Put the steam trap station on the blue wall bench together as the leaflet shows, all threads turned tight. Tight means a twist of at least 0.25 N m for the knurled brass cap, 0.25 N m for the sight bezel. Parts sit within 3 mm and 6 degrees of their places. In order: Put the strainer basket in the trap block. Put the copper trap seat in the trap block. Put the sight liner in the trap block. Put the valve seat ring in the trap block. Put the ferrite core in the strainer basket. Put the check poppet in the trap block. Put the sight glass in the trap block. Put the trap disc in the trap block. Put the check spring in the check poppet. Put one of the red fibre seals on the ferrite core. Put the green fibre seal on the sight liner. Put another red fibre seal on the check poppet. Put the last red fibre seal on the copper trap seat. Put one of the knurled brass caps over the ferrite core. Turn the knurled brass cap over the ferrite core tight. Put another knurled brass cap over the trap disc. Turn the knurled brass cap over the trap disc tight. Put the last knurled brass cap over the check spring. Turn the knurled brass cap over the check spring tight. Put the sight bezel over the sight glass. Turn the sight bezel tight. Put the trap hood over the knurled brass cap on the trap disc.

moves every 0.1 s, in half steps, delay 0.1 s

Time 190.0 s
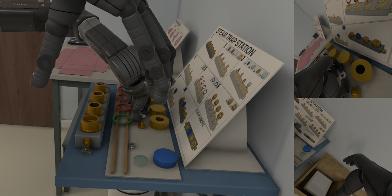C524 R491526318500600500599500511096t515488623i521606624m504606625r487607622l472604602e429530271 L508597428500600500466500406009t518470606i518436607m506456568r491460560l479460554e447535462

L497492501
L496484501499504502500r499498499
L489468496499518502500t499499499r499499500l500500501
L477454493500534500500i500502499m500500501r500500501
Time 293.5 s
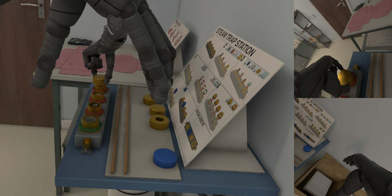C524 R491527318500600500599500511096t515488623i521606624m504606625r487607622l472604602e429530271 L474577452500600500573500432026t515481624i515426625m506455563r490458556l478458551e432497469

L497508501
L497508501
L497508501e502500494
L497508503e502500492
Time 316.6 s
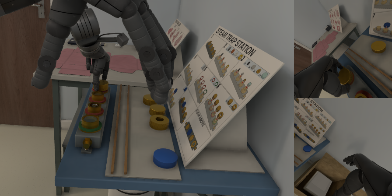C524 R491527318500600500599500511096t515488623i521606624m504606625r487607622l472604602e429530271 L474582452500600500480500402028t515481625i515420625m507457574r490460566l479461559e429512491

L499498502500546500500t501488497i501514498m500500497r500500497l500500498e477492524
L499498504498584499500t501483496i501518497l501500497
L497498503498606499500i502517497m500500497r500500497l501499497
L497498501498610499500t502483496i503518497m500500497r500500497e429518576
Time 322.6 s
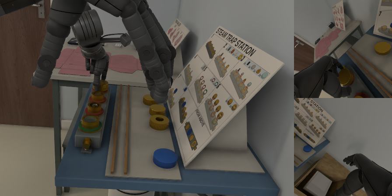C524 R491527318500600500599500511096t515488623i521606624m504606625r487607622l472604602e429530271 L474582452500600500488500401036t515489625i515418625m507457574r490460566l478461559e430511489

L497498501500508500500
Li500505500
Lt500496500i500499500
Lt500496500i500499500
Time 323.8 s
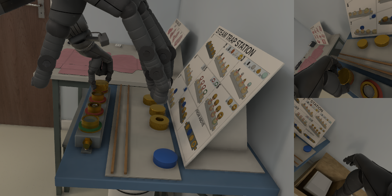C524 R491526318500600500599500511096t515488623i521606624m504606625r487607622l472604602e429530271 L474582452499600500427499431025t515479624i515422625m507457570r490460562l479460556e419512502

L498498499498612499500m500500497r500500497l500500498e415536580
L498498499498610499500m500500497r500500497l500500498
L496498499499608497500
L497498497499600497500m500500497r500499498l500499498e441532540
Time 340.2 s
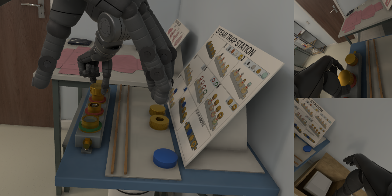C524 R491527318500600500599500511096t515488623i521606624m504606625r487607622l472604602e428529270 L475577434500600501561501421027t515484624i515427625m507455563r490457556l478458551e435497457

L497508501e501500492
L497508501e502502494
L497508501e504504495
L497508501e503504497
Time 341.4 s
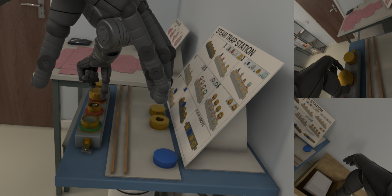C524 R491527318500600500599500511096t515488623i521606624m504606625r487607622l472604602e428529270 L475581434500600501561501421027t515483624i516427625m507455563r490457556l478458551e436497455

hold
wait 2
R497498501 L496500501500546500500e499504523
L496500501499592502500e495506547
L496500501499618502500e491510566
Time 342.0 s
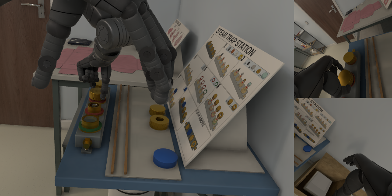C524 R492527318500600500599500511096t515488623i521606624m504606625r487607622l472604602e428529270 L474581434500600501545501411027t516483624i515427625m507455563r490457556l478458551e436498459

L497498501500620500500
L498498499500620500500
L496498499500622500500
L496500499500622500500
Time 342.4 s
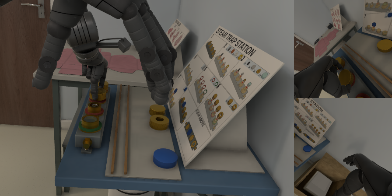C524 R491527318500600500599500511096t515488623i521606624m504606625r487607622l472604602e428529270 L475581434500600501466501406027t517483624i515426625m507455563r490457556l478458551e431496472

L496500501500622500500e452502592
L494500500499620502500
L494500498499620502500e444544616
L494500500497616501500t498485497
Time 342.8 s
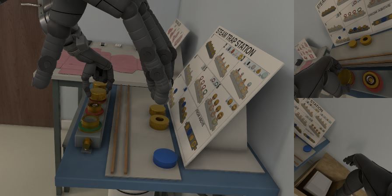C524 R492527318500600500599500511096t515488623i521606624m504606625r487607622l472604602e428529270 L475581434499600501408500462026t517481624i515425626m507455563r490457556l478458551e421500492

L494500500498614499500
L493500502498602499500e449536566
L491500501498586499500
L493500502499576502500
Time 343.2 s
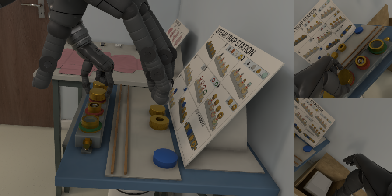C524 R492527318500600500599500511096t515488623i521606624m504606625r487607622l472604602e428529270 L475581434500600501406500533026t515481624i515424626m507455563r490457556l478458551e411508506

L494500500499574502500e490550530
L496500501498574499500e500576532
L495500503498574499500e510594526
Re503500499 L495500503499580502500i503522495e521592513
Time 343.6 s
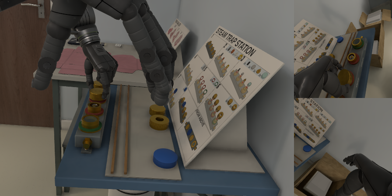C524 R491527318500600500599500511096t515488623i521606624m504606625r487607622l472604602e428529270 L475581433501600501433500574026t514481624i515425626m507455563r490457556l478458551e411520512

L495500503501592503500t502486498i503521496e537594495
L495500503499602502500e552588477
L495500503499610502500
L495500503499610502500
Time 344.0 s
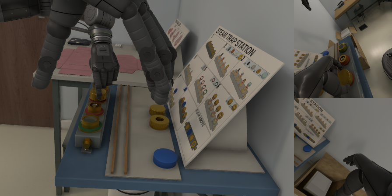C524 R492527318500600500599500511096t515488623i521606624m504606625r487607622l472604602e428529270 L475581433501600501490499600026t514482624i515425626m507455563r490457556l478458551e420536508

L495500503499576502500
hold
Lt503483497i502519495
L494500504502500501500
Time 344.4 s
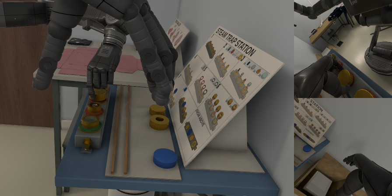C524 R492527317500600500599500511096t515488623i521606624m504606625r487607622l472604602e428529270 L475581433500600500533500594027t514482624i515426626m507455563r490457556l478458551e426538503

L495500503
L497496501500500500500
hold
hold
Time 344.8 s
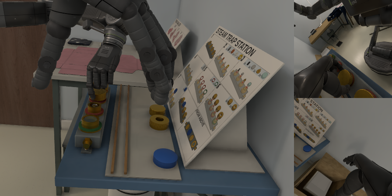C524 R492527318500600500599500511096t515488623i521606624m504606625r487607622l472604602e428529270 L475581433500600500533500594027t514482624i515426625m507455563r490457556l478458551e426538503

L497498503
L497496501500500500500
hold
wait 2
L495500503500494500500t502488498i502513497
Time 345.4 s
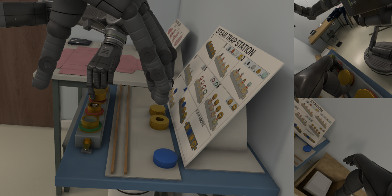C524 R492527318500600500599500511096t515488623i521606624m504606625r487607622l472604602e428529270 L475581433500600500534500594027t515483625i515426625m507455563r490457556l478458551e426538502

L494500504502490501500t500497500i500504500
L494500504t500501500i500499500
L495500503500488500500t501501500i500499500
L497500503500452500500t502502500i501499500
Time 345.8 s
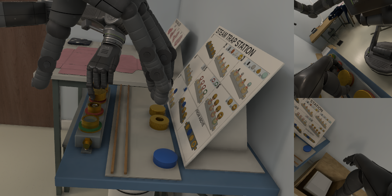C524 R491527318500600500599500511096t515488623i521606624m504606625r487607622l472604602e428529270 L474581433500600500529500596030t513485625i515424625m507455563r490457556l478458551e425538504

L499500504500412500500t501502500i500498500
L499498504501396498500t501505500i500494500m500501502r500501502l500501501e438472549
L497496501499398497500t501503500i500494500m500501506r500502504l501502503
L498494499499404497500m500502507r500501503l501502505e458456524
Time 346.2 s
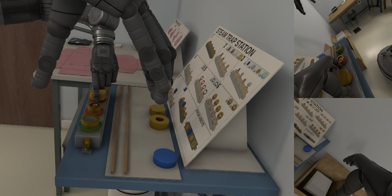C524 R491526318500600500599500511096t515488623i521606624m504606625r487607622l472604602e428529270 L474581434500600502467498594036t515488625i515418626m507456566r490458558l478459552e415534512

L499498497498410499500i500499500m500500506r500501506l500501503
L499496497498414499500i500501500m500500505
L498498499499414497500r500501505l500500502e498464493
L497496501501414498500r500500502
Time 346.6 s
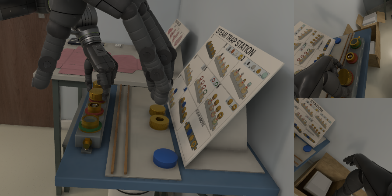C524 R492527318500600500599500511096t515488623i521606624m504606625r487607622l472604602e428529270 L474582434499600501419499559036t515489625i515418626m507457573r490460564l478461556e411527513

L498496499501412498500m500500501r500500502
L498498499500404500500l500500502e544472462
L500498500500394500500
L500498500500386500500
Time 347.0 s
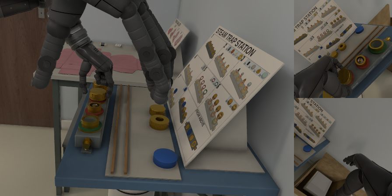C524 R491527318500600500599500511096t515488623i521606624m504606625r487607622l472604602e428529270 L474582434499600500400499498036t515489625i515418626m507457574r490460566l478461558e419522506

L498496499501382498500l501500501e578472409
L498498499503380499500
L498498499502380501500e564472399
L496500499501382503500e545444393
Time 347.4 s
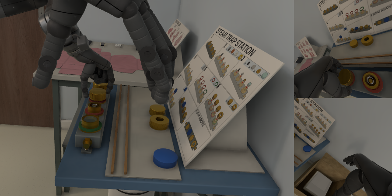C524 R491527318500600500599500511096t515488623i521606624m504606625r487607622l472604602e428529270 L475581433500600500432500426036t515489625i515418626m507457574r490460566l479461559e433517489

L496498501501384503500e527424389
L497496501502418501500e511440420
L497496501500460500500
hold
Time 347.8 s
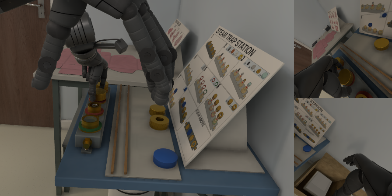C524 R491527317500600500599500511096t515488623i521606624m504606625r487607622l472604602e428529270 L474581433500600501483501401036t515489625i515418626m507457574r490460566l479461559e436506473

hold
hold
hold
L499498497500504500500t500499500i500501500
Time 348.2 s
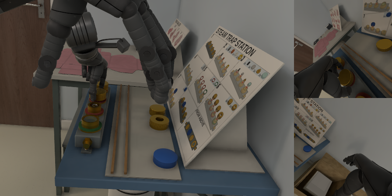C524 R491527318500600500599500511096t515488623i521606624m504606625r487607622l472604602e428529270 L474581434500600500484500401036t515489625i515418626m507457574r490460566l479461559e436506473

L499498497500508500500t500495500i500504500
Li500504500
L499498502t500496500i500505500
Lt500496500i500501500
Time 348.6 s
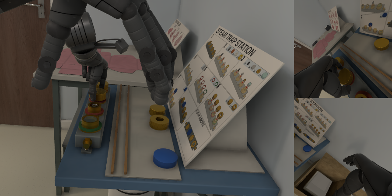C524 R491527318500600500599500511096t515488623i521606624m504606625r487607622l472604602e428529270 L475581433500600500480500402030t516484625i515421626m507457574r490460566l479461559e436506473

hold
Lt499496500
L497498501500508500500t500498499i501505499
L497500501500544500500t500492498i501512498m500500498r500500498l500500498
L497498503500586500500t501486497i502518497m500500497r500500497e471488552
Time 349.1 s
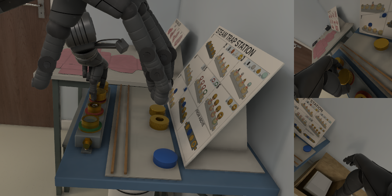C524 R491527318500600500599500511096t515488623i521606624m504606625r487607622l472604602e428529270 L475581433500600501476500403027t515482624i515422625m507457574r490460566l479461559e435506475

L497498501500612500500t501484497i502518497m500500497r500500497l500500497
L497498501500616500500t501484497i502518497m500500497r500500497e449500586
L498498499498616499500m500500497r500500497l501499498
L498498499498618499500m500500497r500500497l501499498e433524598
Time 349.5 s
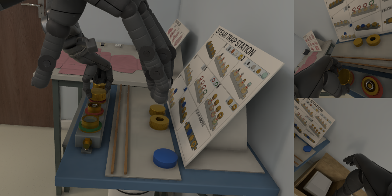C524 R491527318500600500599500511096t515488623i521606624m504606625r487607622l472604602e428529270 L475581433500600501416500445026t515481624i515424625m507457570r490460562l479461556e426506491

L498498499500614500500m500500497r500500497l500499498
L496498501500610500500e436528574
L496498499500598500500m500500497r500499497l500500498e447516554
L496498499497586501500
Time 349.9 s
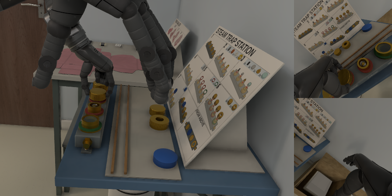C524 R491527318500600500599500511096t515488623i521606624m504606625r487607622l472604602e428529270 L475581433500600501402500519026t515481624i514424625m507457566r490460559l479459554e414511506

L496498499497578501500t502484497m500499498l500499498
L498498499498576499500m500499498r499499499
L499498497498576499500e499554523
L497498497500578500500e513576517
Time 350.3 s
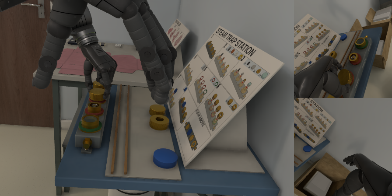C524 R491527318500600500599500511096t515488623i521606624m504606625r487607622l472604602e428529270 L475581433500600500425500567026t514481624i514424625m507456563r490458557l478458551e411517511

L496498499500584500500t503482497m500499499r500499499e525594508
L496498499500592500500e539590491
L496498499500602500500
L496498499502612501500
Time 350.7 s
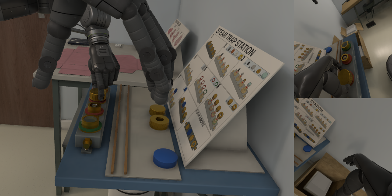C524 R492527318500600500599500511096t515488623i521606624m504606625r487607622l472604602e428529270 L475581433500600500475500597027t515482624i515425625m507455562r490457556l478458551e417534510

L494498498500600500500
L494498498499562502500
hold
hold
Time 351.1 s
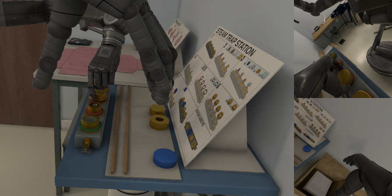C524 R492527318500600500599500511096t515488623i521606624m504606625r487607622l472604602e428529270 L475581433500600500529500596027t515482625i515425625m507455562r490457556l478458551e425537503

L496498501500500500500
hold
hold
hold
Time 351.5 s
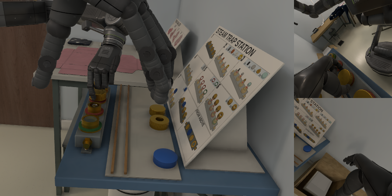C524 R491527318500600500599500511096t515488623i521606624m504606625r487607622l472604602e428529270 L475581433500600499530501596027t515482624i515425625m507455562r490457556l478458551e425537503

Lt502483497i502514498
L496498499502496501500t501492499i501507499
L496498499502494501500t500501500i499500500
L496498499502494501500i500499500
L496500501502490501500t500501500i500498500
L497500501502452501500t500501500i500497500
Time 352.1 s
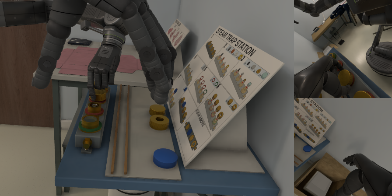C524 R491527318500600500599500511096t515488623i521606624m504606625r487607622l472604602e428529270 L475581433500600500526500596031t514485625i515424625m507455562r490457556l478458551e425537504

L497500501503412499500t501502500i500496500e445484547
L497496503501396498500t501504500i500496500m500501505r500502503l500501503e438466547
L495496503499402497500t500503500i500497500m500501506r500502506
L497496501499408497500t500501500m500500506r500502506l501502506e462458521
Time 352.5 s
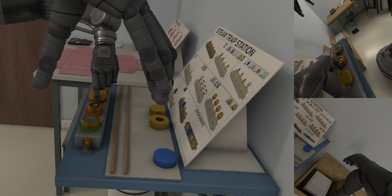C524 R491527318500600500599500511096t515488623i521606624m504606625r487607622l472604602e428529270 L475582433500600501471499596035t515488625i515420625m507456565r490459558l478459553e415532512

L498498499498412499500m500500506r500500502
L499498497498416499500m500501505r500500502l500500503e488454498
L498498499500416500500m500501504r500500502l500500502
L498496499501412498500
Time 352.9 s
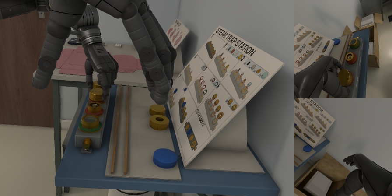C524 R492527318500600500599500511096t515488623i521606624m504606625r487607622l472604602e428529270 L475582433500600500422499563036t515488625i515419625m507456573r490460563l478460558e412524512

L498496499501410498500r500500502
L498498499501400498500r500500502e548470455
L500498500500388500500l500500501
L500498500500380500500
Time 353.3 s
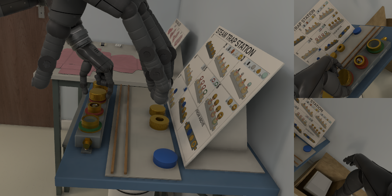C524 R491527318500600500599500511096t515488623i521606624m504606625r487607622l472604602e428529270 L475582433500600500400500503036t515488625i515419625m507457574r490460565l479461559e420518504

L500498500500378500500e577476405
L497498501502378501500
L497498501502378501500e559470395
L496500501501378503500e541450391
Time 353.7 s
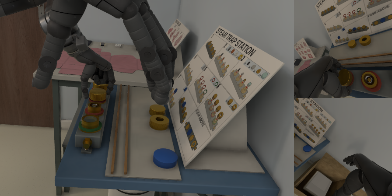C524 R492527318500600500599500511096t515488623i521606624m504606625r487607622l472604602e428529270 L475581433500600499431500428036t515488625i515419625m507457574r490460566l478461560e434514486

L497498501502378501500e526440393
L495498503502378501500e521460404
L497494501502380501500e519486428
L497498501499394502500e513494445
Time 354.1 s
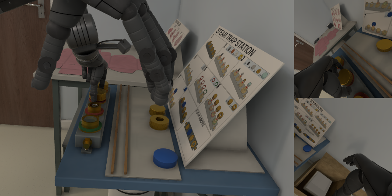C524 R491527317500600500599500511096t515488623i521606624m504606625r487607622l472604602e428529270 L475582433501600501507501400036t515488625i515419625m507457574r490460566l478461560e438506467

L496500501499414502500e498462428
L495500503499424502500e481434402
L498492499501442498500e479442409
L500494500499468497500e489474450
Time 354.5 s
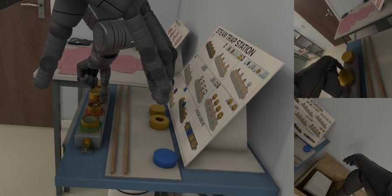C524 R492527318500600500599500511096t515488623i521606624m504606625r487607622l472604602e428529270 L475582433499600501563501422036t515488625i515419625m507457574r490460566l478461560e436496451

hold
hold
hold
hold
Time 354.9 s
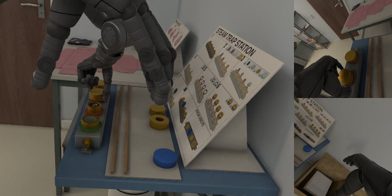C524 R492527318500600500599500511096t515488623i521606624m504606625r487607622l472604602e428529270 L475582433500600500569500428036t515488625i515419625m507457574r490460566l478461560e435496450

hold
L496498499500504500500t500495500i501505500
L497498501500508500500e502504507
Li500505500
